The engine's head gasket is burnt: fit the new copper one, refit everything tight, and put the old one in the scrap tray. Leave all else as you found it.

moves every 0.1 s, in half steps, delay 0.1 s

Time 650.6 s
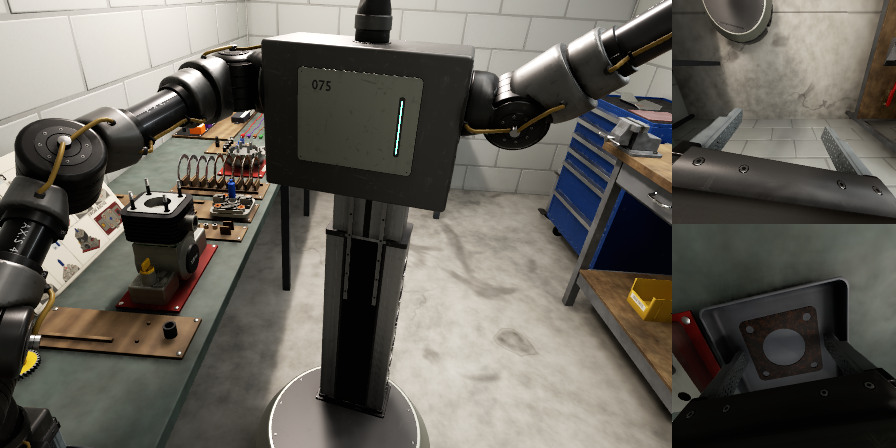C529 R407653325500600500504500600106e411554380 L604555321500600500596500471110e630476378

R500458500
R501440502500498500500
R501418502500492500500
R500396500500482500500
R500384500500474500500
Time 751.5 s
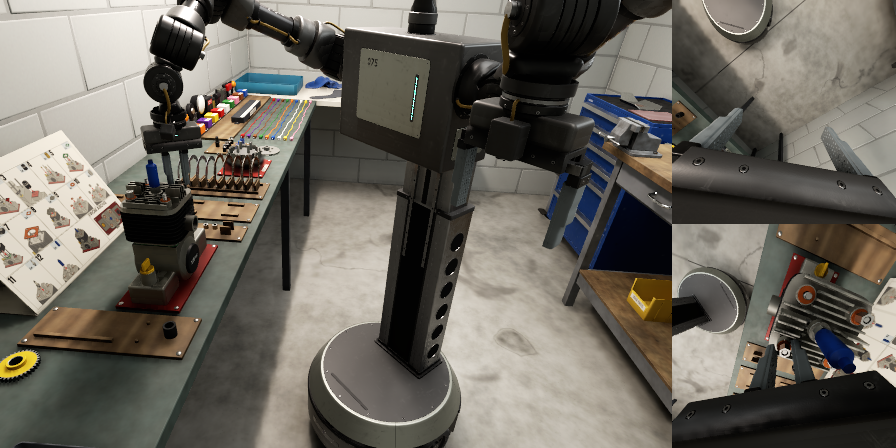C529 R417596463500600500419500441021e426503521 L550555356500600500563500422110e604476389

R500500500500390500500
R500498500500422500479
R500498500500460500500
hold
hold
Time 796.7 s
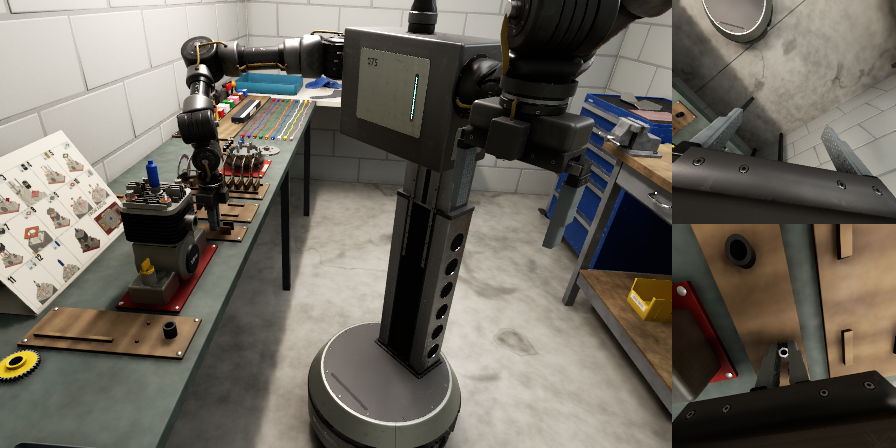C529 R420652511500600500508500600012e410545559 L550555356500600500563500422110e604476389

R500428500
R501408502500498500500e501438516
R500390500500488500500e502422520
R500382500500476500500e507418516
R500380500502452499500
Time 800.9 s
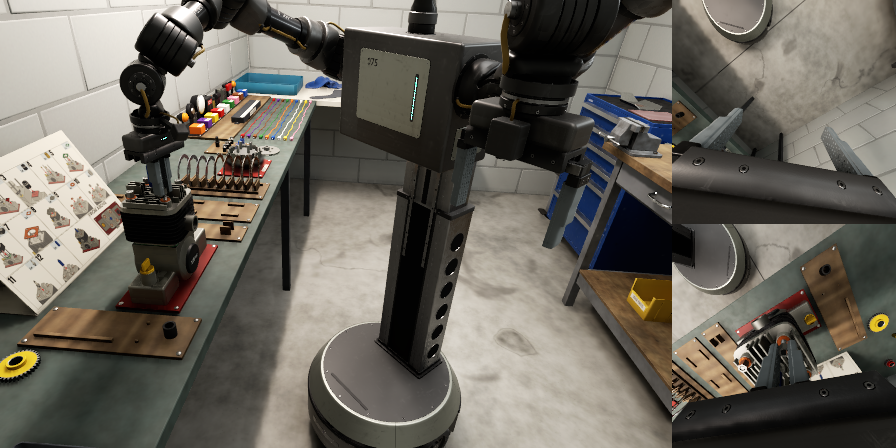C529 R415593445500600500464500407012e436504503 L550555356500600500563500422110e604476389

R501512502
R501508502
hold
hold
R501502502500548500500
R500502500500596500500
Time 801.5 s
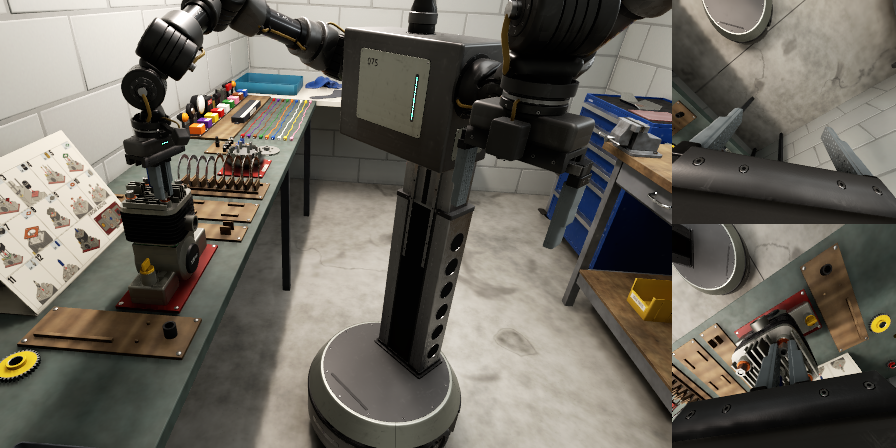C529 R415595445500600500464500407012e436505503 L550555356500600500563500422110e604476389

R500502500500624500500
R500502500500626500500
R498502501500628500500
R498502501500628500500e492520501
R498502501500630500500e497506499
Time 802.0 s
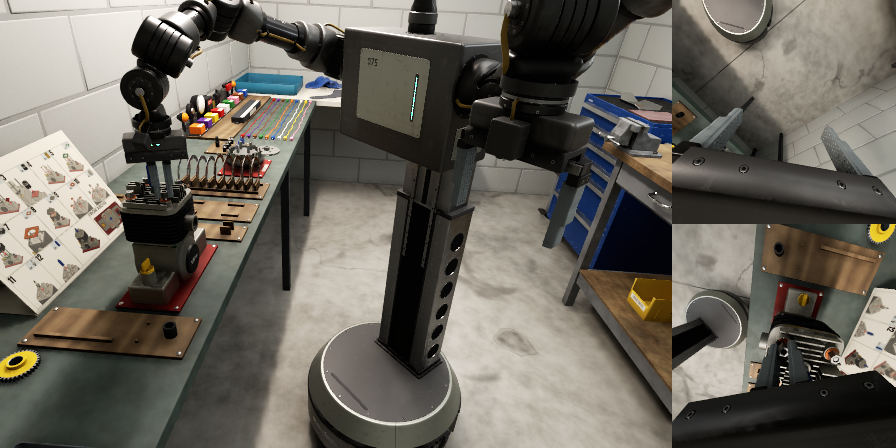C529 R415595445500600500403500474012e433511504 L550555356500600500563500422110e604476389

R498502501501630502500e501502497
R498502501501628502500e501504496
R498502501500628500500e501500497
R498502501500628500500e503498495
R498502501500628500500e501500497
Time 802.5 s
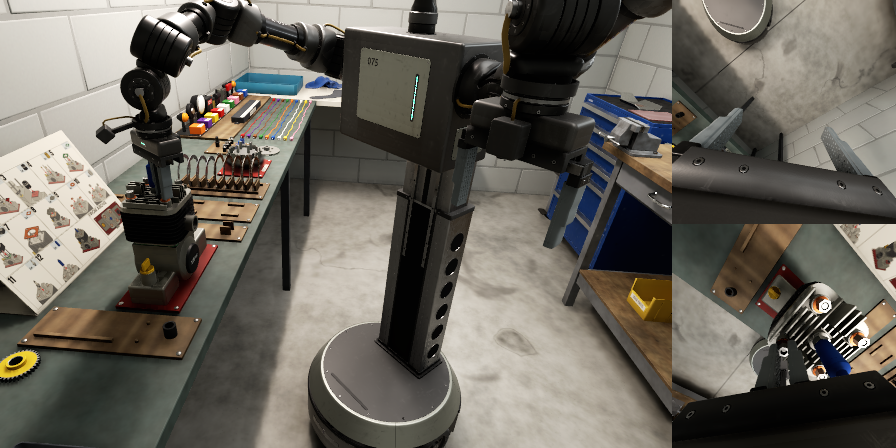C529 R416595445500600500433500574012e432512504 L550555356500600500563500422110e604476389

R498502501502628499500e500506500
R496502501502628499500e502502499
R497502503500628500500e500498500
R497502503500626500500e500498500
R497502503502628499500e500504500
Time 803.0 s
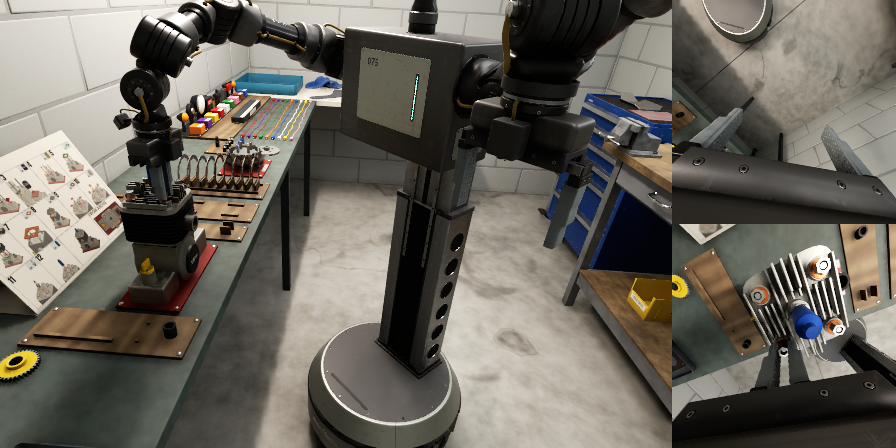C529 R416595445500600500544500590012e433512504 L551555356500600500563500422110e604476389

R497502503502628499500e500504500
R499502503500630500500e500500500
R499502503500628500500e500500500
R499502503499628498500e497504499
R499502503499626498500e498502501
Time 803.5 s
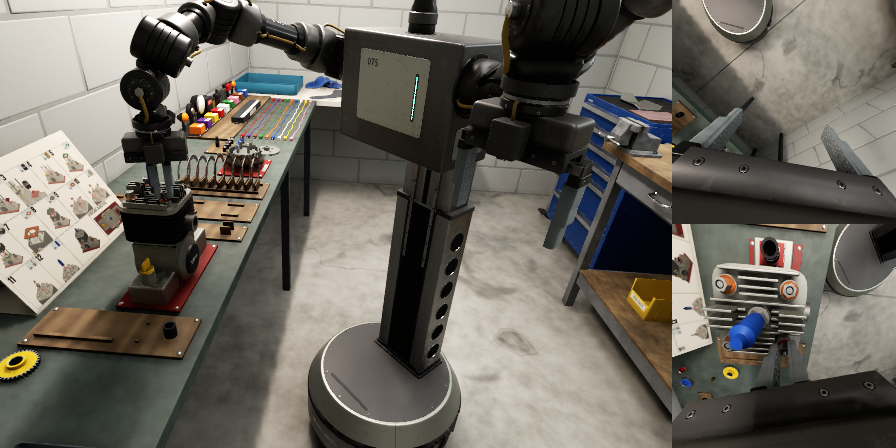C529 R416595445500600500599500514012e433512504 L550555356500600500563500422110e604476389

R499502503499626498500e500498500
R499502503500620500500
R499498503500580500500
R499496503
R499494503499506498500
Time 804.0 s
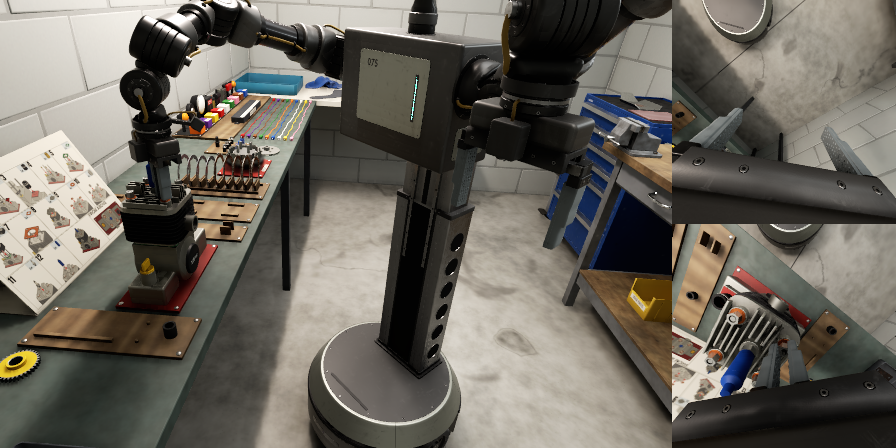C529 R415595445500600500567500426012e432513504 L550555356500600500563500422110e604476389

hold
hold
R499496503
R499498503500500500510
R499498503500500500509
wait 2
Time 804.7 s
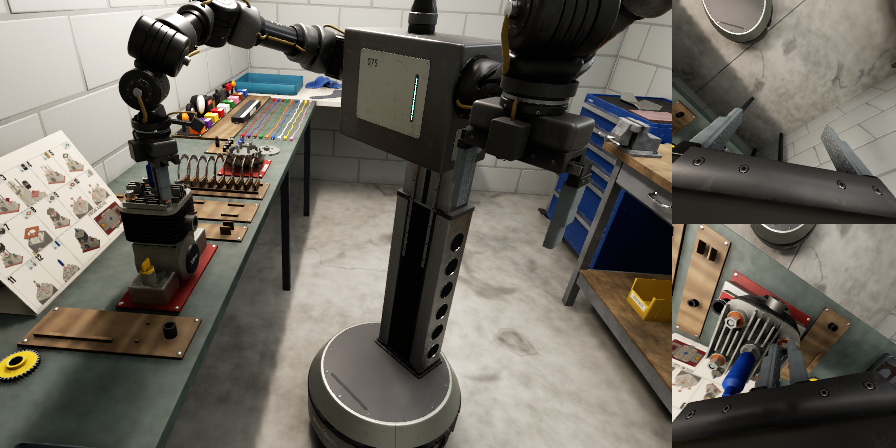C529 R415595445500600500564500424014e432513504 L550555356500600500563500422110e604476389

R501500502500490500500e503490501
R502500499500450500500e506482500
R504500499500404500500
R502500499500376500500
R501500502500368500500
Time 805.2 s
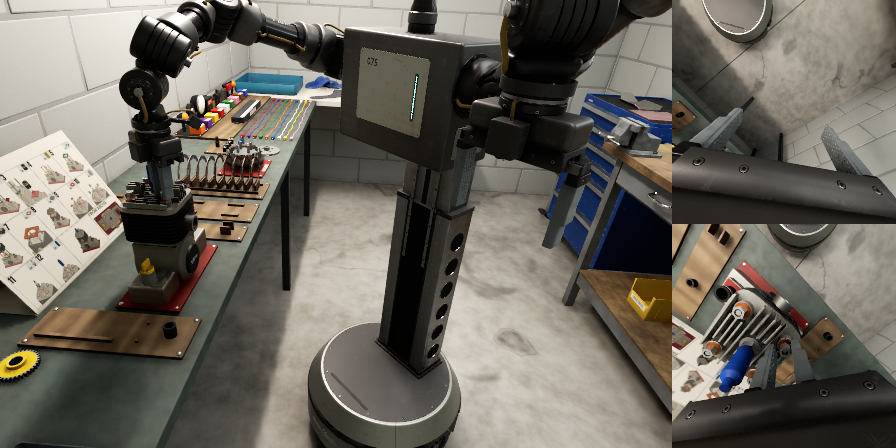C529 R415595445500600500585500447021e433511504 L550555356500600500563500422110e604476389

R501500502500368500500e506486500
R500498500500368500500e503496501
R500500500500370500500
R500500500500370500500e502498499
R500500500500368500500e500502500
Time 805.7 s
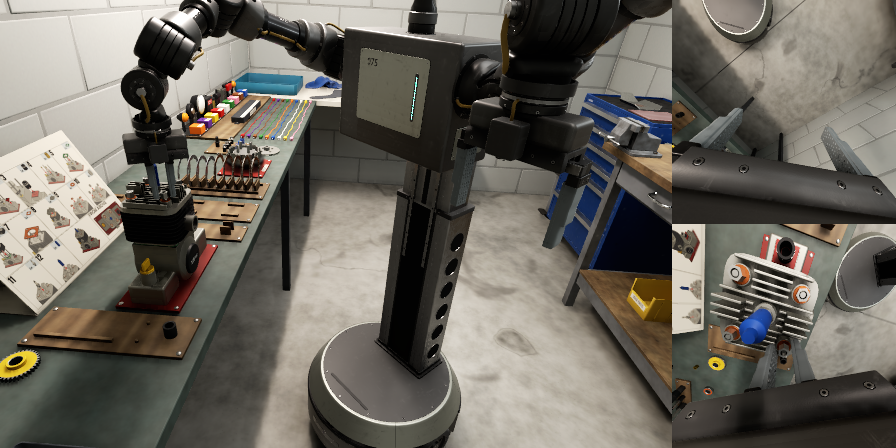C529 R415595445500600500584500554021e435507503 L550555356500600500563500422110e604476389

R500500500500368500500e498504501
R498500501500368500500e500500500
R500500500500370500500e500500500
R500500500500370500500e500498500
R501500502500368500500e500498500
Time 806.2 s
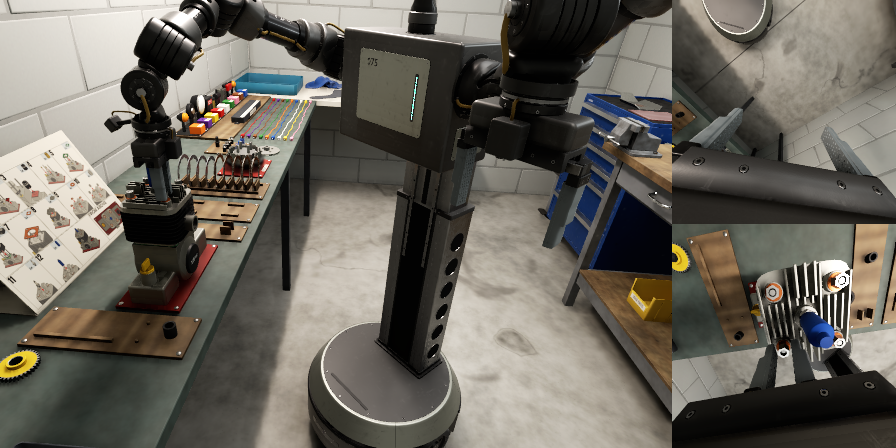C529 R415595445500600500489500599021e435508503 L550555356500600500563500422110e604476389

R501500502500368500500e499498503
R500500500500368500500e499502503
R500498500500368500500e499500503
R498500501500368500500e501498502
R500500500500368500500e501496502
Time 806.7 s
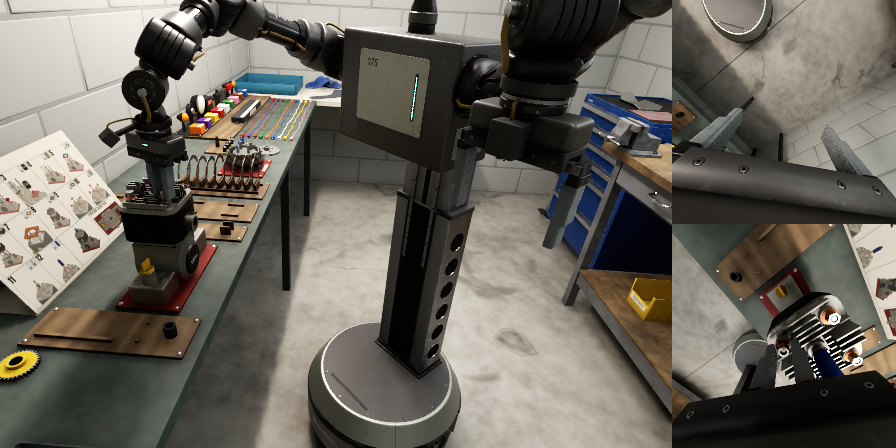C529 R415595445499600500406499533021e435507503 L550555356500600500563500422110e604476389

R500500500500368500500e499500503
R500498500500368500500e497502503
R500500500500372500500
R500500500500386500500e500498500
R500500500500404500479
